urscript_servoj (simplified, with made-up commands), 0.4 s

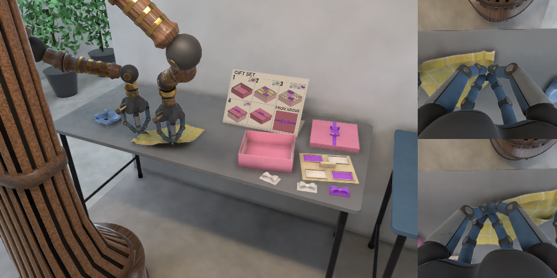R joints 78 49 -134 96 37 -63 4, 431 -301 62, 0 0 -100, 72 70 0, 1, tips 0 -8 179, 16 0 178, 1 13 179, -13 1 179. L joints 18 22 -89 78 23 -79 21, 433 -104 64, 0 0 -100, -70 71 0, 12, tips 0 14 179, 13 -2 179, 0 -17 179, -12 -2 179. Torso joints 681. Base. Camera -677 -1068 858, 76 39 -52, 45 -89 -3
right: servoj([1.3652, 0.8541, -2.3382, 1.6714, 0.6537, -1.0947, 0.0700])
right: rq_move(253)
right: set_thumb([0.000, -0.008, 0.179])
right: set_index([0.016, 0.000, 0.178])
right: set_middle([0.001, 0.013, 0.179])
right: set_ring([-0.013, 0.001, 0.179])
left: servoj([0.3172, 0.3909, -1.5560, 1.3527, 0.3996, -1.3735, 0.3624])
left: rq_move(240)
left: set_thumb([0.000, 0.014, 0.179])
left: set_index([0.013, -0.002, 0.179])
left: set_middle([0.000, -0.017, 0.179])
left: set_ring([-0.012, -0.002, 0.179])
set_torso([0.681])
set_base([0.000, 0.000, 0.0000])

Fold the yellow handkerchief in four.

right: servoj([1.3576, 0.8375, -2.3407, 1.6343, 0.6489, -1.0731, 0.0609])
right: rq_move(255)
right: set_thumb([0.000, 0.018, 0.160])
right: set_index([-0.019, 0.000, 0.152])
right: set_middle([0.000, -0.025, 0.150])
right: set_ring([0.024, 0.000, 0.151])
left: servoj([0.2929, 0.3912, -1.5464, 1.3266, 0.4022, -1.3544, 0.3587])
left: rq_move(188)
left: set_thumb([0.000, 0.036, 0.178])
left: set_index([0.036, -0.001, 0.179])
left: set_middle([-0.001, -0.036, 0.179])
left: set_ring([-0.035, 0.000, 0.179])
set_base([0.000, 0.000, -0.0001])
